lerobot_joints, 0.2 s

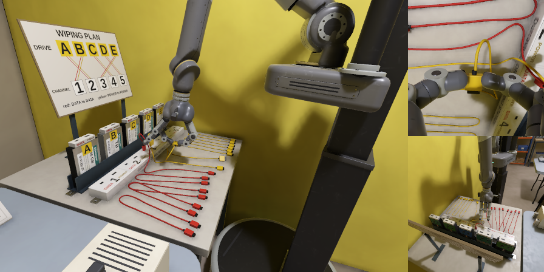R joints -23 48 9 123 -56 8 51, 434 237 114, 7 7 -100, 87 48 10, 16, tips 0 -22 159, 30 105 172, 0 17 160, -30 106 172. Torso joints 862. Base. Camera -53 755 454, 52 -76 -39, -80 -59 8
{"j1.pos": -22.8, "j2.pos": 48.0, "j3.pos": 9.2, "j4.pos": 123.0, "j5.pos": -55.7, "j6.pos": 7.5, "j7.pos": 51.4, "grip.pos": 10, "thumb_x.pos": 0.0, "thumb_y.pos": -22.4, "thumb_z.pos": 158.8, "index_x.pos": 30.3, "index_y.pos": 104.6, "index_z.pos": 172.5, "middle_x.pos": 0.0, "middle_y.pos": 16.6, "middle_z.pos": 160.3, "ring_x.pos": -30.3, "ring_y.pos": 105.9, "ring_z.pos": 171.7, "t1.pos": 862.0, "forward.pos": 0.0, "left.pos": 0.0, "turn_left.pos": 0.0}

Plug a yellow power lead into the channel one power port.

{"j1.pos": -12.9, "j2.pos": 52.4, "j3.pos": 22.5, "j4.pos": 116.8, "j5.pos": -65.6, "j6.pos": 17.8, "j7.pos": 35.8, "grip.pos": 0, "thumb_x.pos": 0.0, "thumb_y.pos": -9.0, "thumb_z.pos": 151.2, "index_x.pos": 30.3, "index_y.pos": 108.2, "index_z.pos": 169.9, "middle_x.pos": 0.0, "middle_y.pos": -3.5, "middle_z.pos": 149.0, "ring_x.pos": -30.3, "ring_y.pos": 108.0, "ring_z.pos": 170.6, "t1.pos": 862.2, "forward.pos": 0.2, "left.pos": 0.0, "turn_left.pos": 0.0}
